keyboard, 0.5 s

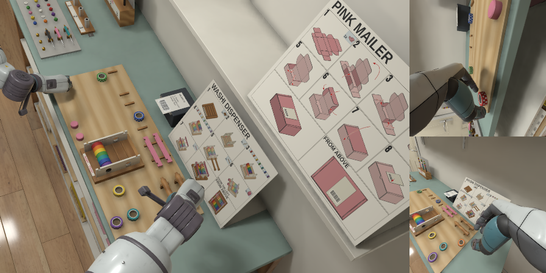R 87 1093 599, -24 95 20, 64 0 77, 26, tips 21 35 153, 30 81 155, 6 81 155. L -371 1352 1238, -18 64 75, -97 0 -23, 28, tips 22 -24 153, 22 -92 155, 8 -54 93. Base. Camera 1388, 12 79 61, 99 -16 0

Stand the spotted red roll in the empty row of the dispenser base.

L> f7
